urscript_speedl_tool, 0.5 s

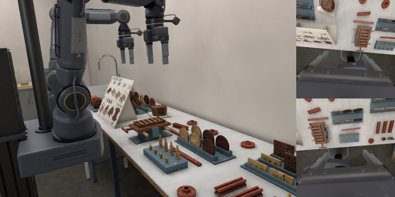R 33 48 937, 0 100 0, 43 0 -90, 110. L -113 57 1296, 0 100 0, 43 0 -90, 110. Base. Camera 440, -2 20 98, 100 8 0

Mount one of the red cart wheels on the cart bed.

speedl(in_tool([0.046, -0.014, 0.043, 0.00, 0.03, 0.00]), a=5) # right
rq_move(79) # right
speedl(in_tool([0.001, 0.037, 0.023, 0.01, 0.14, 0.00]), a=5) # left
rq_move(93) # left
set_base([0.000, 0.000, 0.000])
